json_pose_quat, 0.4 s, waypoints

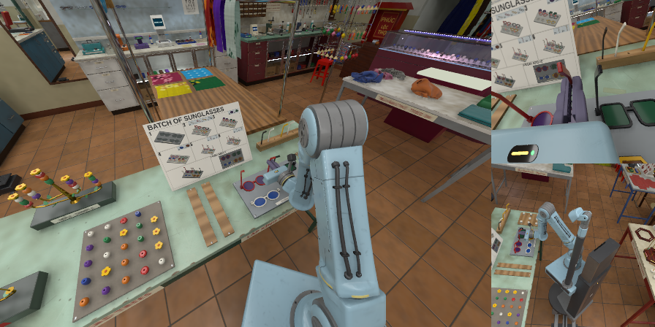R 519 226 116, 72 69 0, 69 -72 0, 3. Base. Head 15 46. Camera 18 205 614, 67 18 -72, 26 -97 0
{"arm": {"position": [0.519, 0.226, 0.116], "rotation": [0.265, -0.655, -0.262, -0.657], "gripper": 0.003}, "base": [0.000, 0.000, 0.000], "head": [0.258, 0.802]}

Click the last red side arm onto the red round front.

{"arm": {"position": [0.524, 0.232, 0.106], "rotation": [0.265, -0.656, -0.263, -0.656], "gripper": 0.000}, "head": [0.256, 0.802]}
